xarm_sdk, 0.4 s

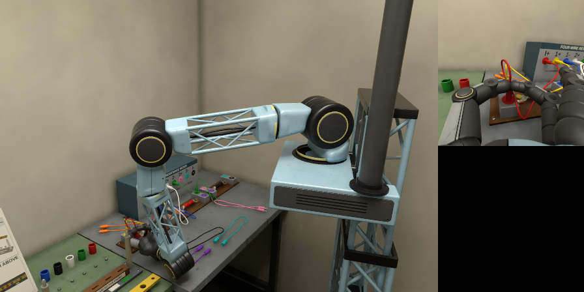R 717 -12 82, 86 -50 3, -51 -86 3, 0, tips 0 -12 159, 30 103 173, 0 8 161, -30 103 172. Base. Camera 78 1042 832, 26 -91 -32, -96 -28 1
arm.set_servo_cartesian([717.2, -12.3, 81.9, 46.7, -87.7, 102.9])
arm.set_gripper_position(0)
arm.move_thumb(0.0, -12.4, 159.2)
arm.move_index(30.3, 102.7, 172.6)
arm.move_middle(0.0, 7.6, 161.4)
arm.move_ring(-30.3, 103.0, 172.5)
base.move(0.0, 0.0, 0.0)

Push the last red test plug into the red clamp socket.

arm.set_servo_cartesian([714.5, -10.6, 81.3, 59.6, -88.0, 90.1])
arm.set_gripper_position(127)
arm.move_thumb(0.0, -23.6, 158.1)
arm.move_index(30.3, 125.1, 156.6)
arm.move_middle(0.0, 21.2, 160.1)
arm.move_ring(-30.3, 124.2, 156.5)
base.move(0.1, 0.0, 0.0)
